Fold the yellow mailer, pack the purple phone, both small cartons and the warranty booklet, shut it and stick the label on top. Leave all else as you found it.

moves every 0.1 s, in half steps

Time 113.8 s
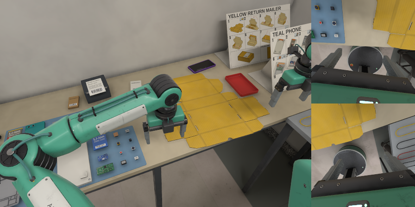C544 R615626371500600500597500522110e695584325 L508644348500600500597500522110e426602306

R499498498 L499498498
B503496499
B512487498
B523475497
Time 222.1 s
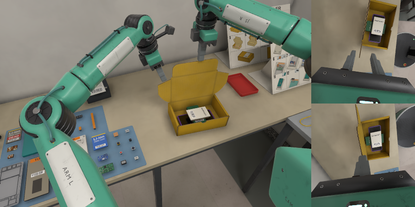C544 R544607413500600500522500403000e612569350 L507618402533594508523500403040e437589324

R506506478
R509506468
R510510463
R510522460
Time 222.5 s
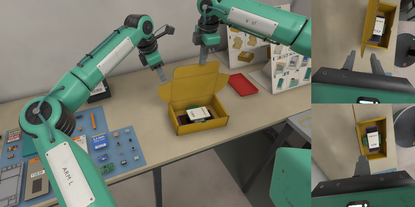C544 R545608407500600501522501402000e618567349 L507617402533594508523500403040e437589324

R510534460
R509550466
R508566474
R505576486e520520510
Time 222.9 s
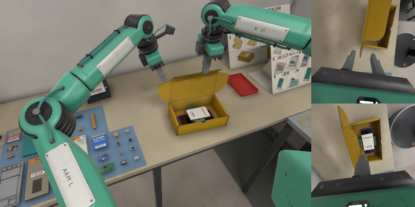C544 R547615400500600501522501403000e625568349 L507617402533594508523500403040e437589325

R504564492
R502552496
R500540500
R503502490
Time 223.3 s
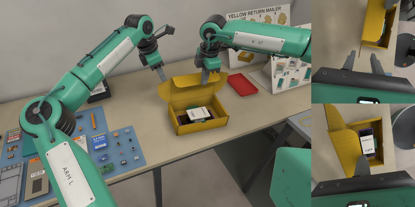C544 R547625399500600500522500403000e628571351 L507618402533594508523500403040e437589325

R510460480
R528430484
R548424497500500500510
R564438515498500507507
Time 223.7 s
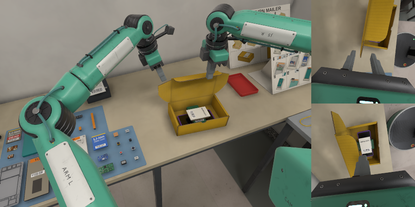C544 R552615397500600500522500403001e632567348 L507618402533594508523500403040e437589324

R573460527494500515511e554508492
R581488541491500524500
R583510550490500533518 L503498498
R577524552489500536500
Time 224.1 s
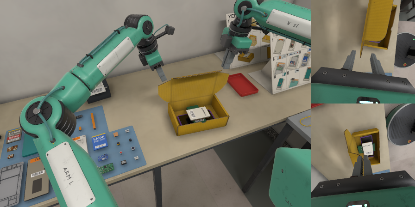C544 R568611405484599495523498403004e646572347 L507618402533594508523500403040e437589325

R564528555488500531536
R524536555493500520500
R488544551496502511500
R478530531
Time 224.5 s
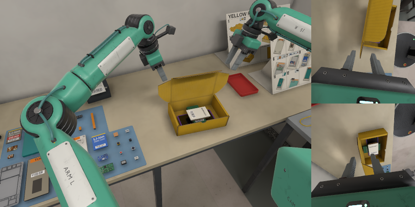C544 R574619417467594489522496403040e650583351 L508618402533594508523500403040e437589324

R490510510
R499498498
hold
hold
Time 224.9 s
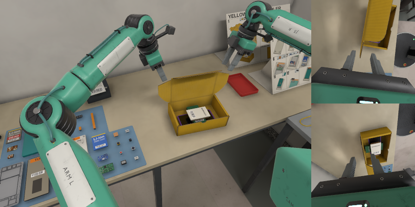C544 R573620419467594489522496403040e648583352 L508617402533594508523500403040e437589324

hold
R499496496
hold
hold
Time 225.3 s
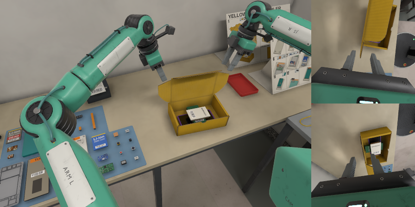C544 R573620419467594489522496403040e648583352 L507618402533594508523500403040e437589324

hold
hold
R502512496504500502497 L497520500500502500497e498508501
R505528496507500502493 L493542500e493516500
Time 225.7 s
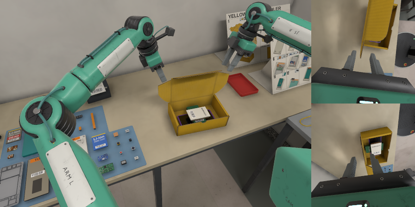C544 R573622418467594491522498402033e649584352 L507621402533594508523500403037e437590324

R506536498506500501500 L493550500500500500496
R502534499503500500497 L496542501500500500493
R500534497e502510503 L497538500
R500532497 L499532498
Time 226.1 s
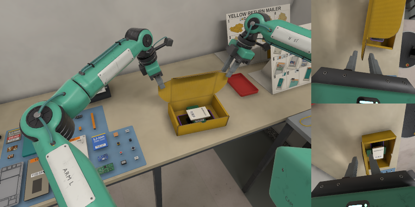C544 R573629418467594492522500402030e653586351 L506629403533594507523500403030e435594324

R500518497 L500520497
hold
L500498497
R500498497500500500485 L500498497503500500485
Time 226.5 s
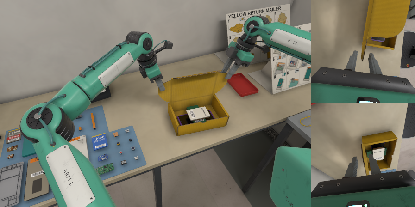C544 R574631418466594492522500402030e653587352 L506632403533594508523500403030e434595324

L500498497
L500498497500500500500
hold
hold
hold
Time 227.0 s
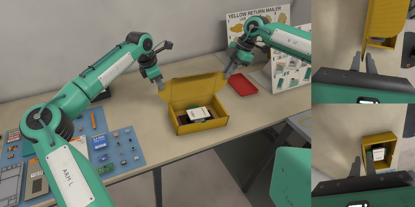C544 R574631418466594492522500402015e653587352 L506632403533594508523500403015e434595324

R500498497502500499485 L499498498500500500485
hold
hold
hold
L500498497
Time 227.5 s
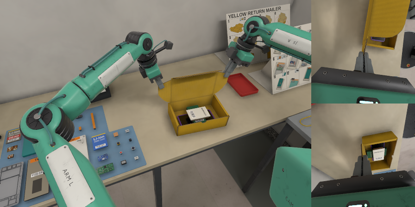C544 R574631418467594493522500402002e653587351 L506632403533594508523500403002e434595324

hold
hold
R500498497500500500500
hold
L499496496
R502496496
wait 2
R502498499
R500498497500502500500 L499498496500496500500
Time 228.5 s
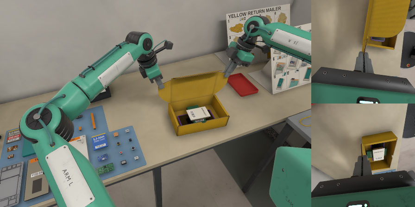C544 R574631418467594493522500402002e654587351 L506631403533594508523500403002e434595324

R501498492500518500500 L501498492500480500500
R502498486500536500500 L505496486500464500500
R503498480500546500500 L507496482500454500500e488482484
R500498480500548500500 L508496484500452500500
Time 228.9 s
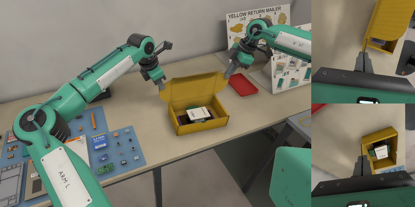C544 R574631416466594500501500400002e658585349 L507631401531594515543500410002e431593321

R498498481500548500500 L508498484500452500500
R497498482500548500500 L509498486500452500500
R495498484500548500500 L511498484500452500500
R494498482500548500500e499470486 L512496486500452500500
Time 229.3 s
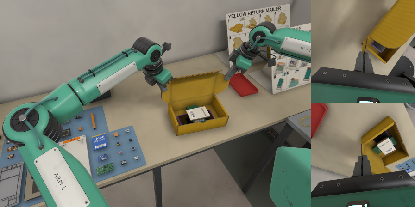C544 R573631413467594512467501406002e662581345 L509631398524594525571501430002e430589319

R494498482499548498500 L513498488500452500500e516470501
R492496483499548498500 L514498489500452500500
R491498484497548500500 L514498489498452501500
R489498486498548501500 L514498492500452500500
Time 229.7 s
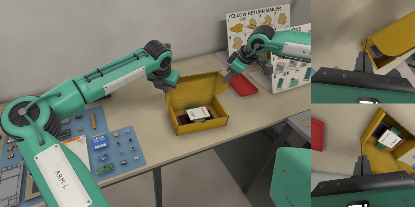C544 R572631410473594522437500423002e661573341 L512631396514594532591501458002e433583319

R488498487500548500500 L515498494500452500500
R488498487500548500500 L515496494500452500500
R488498487500548500500 L516498495500454500500e535474514
R486498488501548502500 L516498495502454499500e537474512
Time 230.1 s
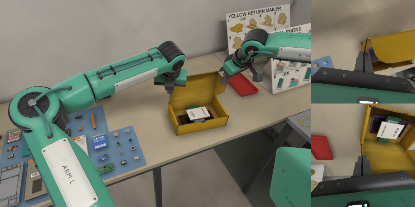C544 R569631408483594530414500449002e656567340 L515631395502594535600500492002e439578321

R488498487504548502500e461464492 L515498494504452499500e537476512
R486500485508546504500e463464490 L517500492508454501500
R490504480515540506500 L516504485517460502500
R496510475524532509500e495480486 L516510478527468502500
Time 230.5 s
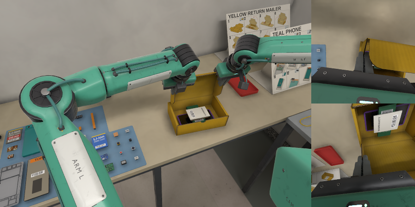C544 R566632405491591540402500479002e650559337 L518632394490591540597500524002e446573322

R503516470536522511500e514494489 L514516472536478505500
R506522468541514512500e528512497 L510522470543488508500
R509526468544506512500e532528506 L506526468546494511500
R509530468544500509500e528536514 L503530468544498512500
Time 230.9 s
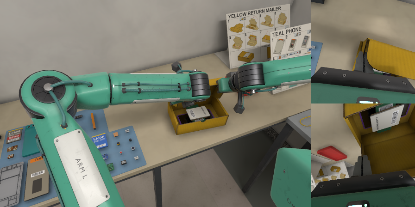C544 R567636399489575565401496488002e655560335 L521636388481575563594496533002e448569321

R508534471546498508500e529556528 L503532470545502514500
R509532476542496506513e524566535 L502530473542504513500
R505520484526498505500 L501520482526502508500
R501506492
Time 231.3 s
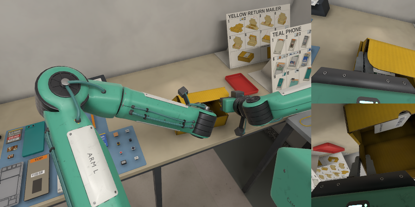C544 R569642394484553583401495484015e660570340 L522642383478554581595495529002e453569324

hold
hold
hold
R504486479
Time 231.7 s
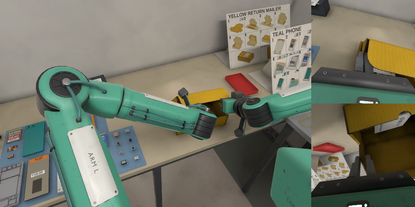C544 R568642394484553583401495485015e660570340 L521642383478554581595495529002e453569324

R510476463
R526474465e531488474
R541482482499498498503
R549484496495494494500e564512465
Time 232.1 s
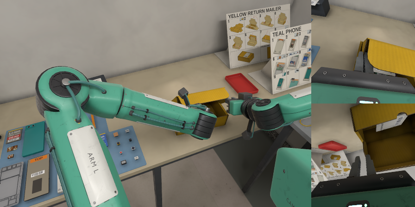C544 R573638388484553583401495484018e666568335 L521642383478554581595495529002e453569324

R546480501491486484509e565518463
R531472502483474470500e543492458
R514462499474464459508e520472460 L500498497504500502500
R500456497472458456500e502464469 L499504496510502503500
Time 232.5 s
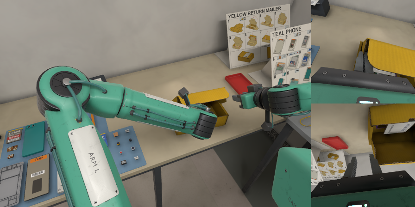C544 R581633389482566573406511468035e676567327 L522642383478553582595495529002e453569324

R496458495472456456507e488466481 L498512494515504506500
R490468497472454459500 L498516494519504508500
R482478496471450462506 L498514491519502508500
R469486496470446467500 L498514491519502508500
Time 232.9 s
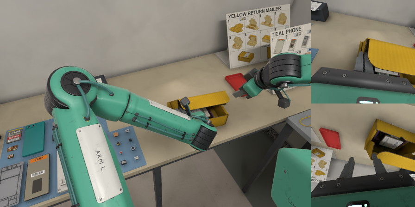C544 R579626389483584552428526436048e673562325 L521645382477542588596497526002e456571327

R460494493470446473506 L501514492518504507500
R452498493469444476500 L501510494
R450502493469442476505 L499502496
R448502491469442478500
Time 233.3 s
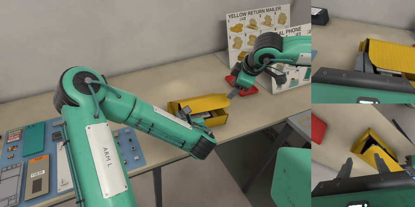C544 R570626388484596525464518408059e662563334 L522648381478535591597498525002e459573330

R450502493469444478506
R452502493469444478500e413516551
R452502493470444480503e408516547
R454508492475452484500
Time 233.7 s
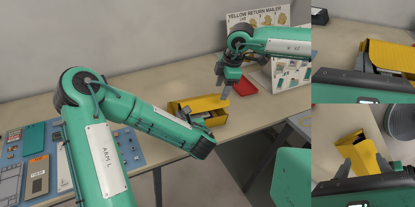C544 R561626387493600501500501400068e645567344 L522647381478535591597498524002e459573330

R457520492482462486500
R464534492488478491500
R470544493
R481542494
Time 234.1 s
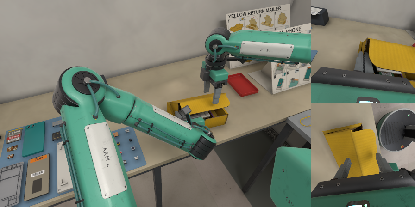C544 R551633386503599488523488403068e634571350 L521647381478535591597498524002e459573330

R492532496502500499500 L500498497502500499513
R498516497
hold
hold
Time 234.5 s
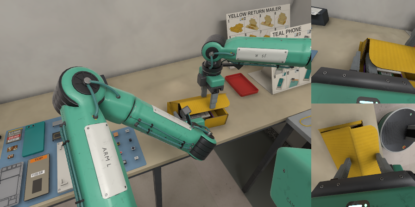C544 R550637385503599489523488403068e633573351 L521647381478535591597497524015e459573330

L500498497
L504492479
L506486461e508492497
L492484456e494488489
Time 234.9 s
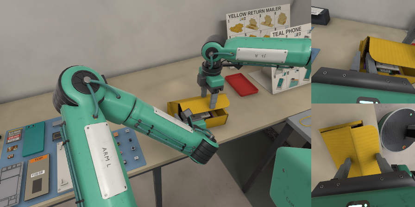C544 R550637385503599489523488403068e633573351 L522646377478535591597497524015e459572329

L470486463498498501503e473488480
L446490478492500499500e438488461
L429490496479500496506e409488439
L418486521460500493500e384484412
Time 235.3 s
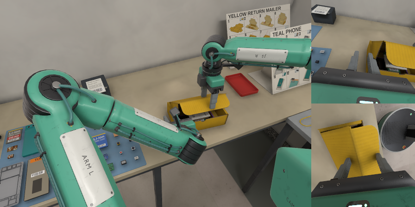C544 R550637385503599489523488403068e633573351 L510644373478544587597498525024e448569321

L417484540443500491507e389486403
L424482549435502487500e415492417
L437484553432502483513
L461492562432502483500
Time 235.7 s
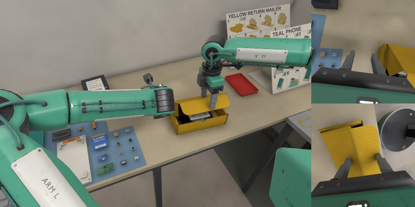C544 R550637385503599489523488403068e633573351 L495641384485580558597500524044e430567305

L486504571434502485515
L505514579434500485500
L516516581435500484514
L518514574440500483500
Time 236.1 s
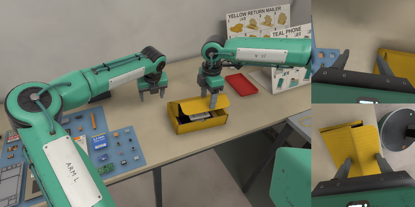C544 R550637385503599489523488403068e633573351 L496644401496599514597501524073e439574318

L516512568446500485500
L524512562452500489509e615562589
L543518553457500490500e631566584
L564522539467500492504e633568570
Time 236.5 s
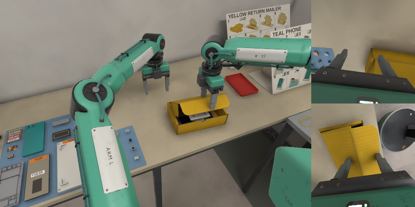C544 R550638385503599489523488403068e633573351 L502648413505598479597500523086e461587336

L580528523478500494500e621564554
L590530513485500496503e620560543
L591532511486500498500e634566532
L577536502486500498500
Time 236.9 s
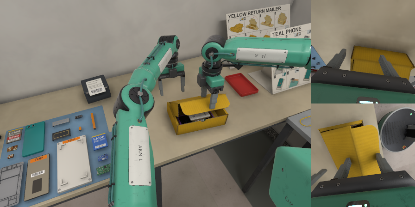C544 R550638385503599489523488403068e633573351 L521654417508594467597500523089e485599345

L554544489486500498500
L527536482490500497500
L509518486
hold
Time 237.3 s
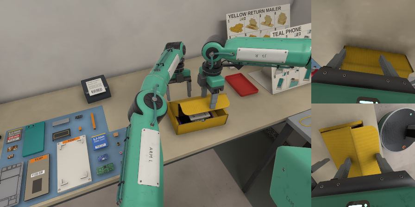C544 R550638385503599489523488403068e633573351 L526660415509592461597500523089e495607347

hold
hold
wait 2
L498498494
L497498492
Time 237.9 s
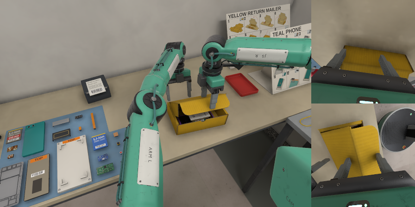C544 R550638385503599489523488403068e633573351 L526660415509592461597500523089e494606347

hold
hold
hold
R499506498514498505496 L503500490497500500500
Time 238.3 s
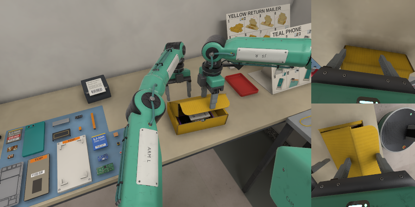C544 R550638385503599489523489403068e633573351 L526660415509592461597500523089e493606347

R499512498529498508493 L505502484494498499500
R499514498537500510500e527478482 L507502480493498498500
R498512501539500508496e523476480 L504502479493498498500
R498512501539500508500e520478483
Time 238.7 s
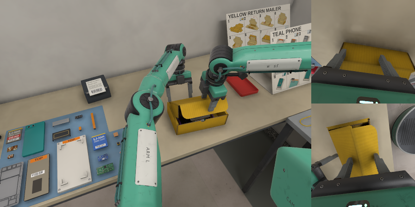C544 R550641386496599516524516404057e638568347 L527661412511590457597500524089e492607347

R498514501537500510496e519484486
R498514501537500510500e514482485
R498514501537500510495
R500512503537500510500
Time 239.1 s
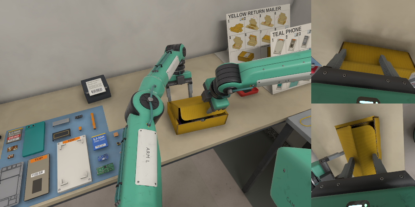C544 R550644386489590541522543412048e642564344 L527661412511590457597500524089e492607347

R500510503536500508496
R498510504536500508500
R498514501532500506495
R500518497518500504500
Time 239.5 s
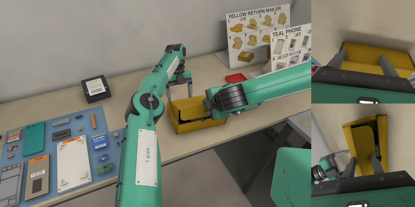C544 R550646386485578561519563424040e641562342 L527661412511590457597500524089e492607347

R501522492503500500507e493508508
R503522488481500494500e495506506
R504516485463500490504
R504514485453500488500
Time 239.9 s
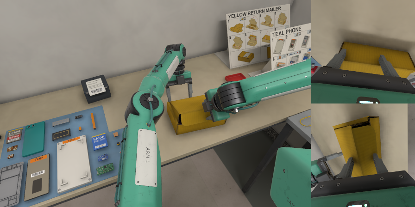C544 R550650384488587548521549416052e641562343 L527661412511590457597500524089e492607347

R502506489453500488500
R503504490453500488500
R501502492452500489496
R500504493452500489500
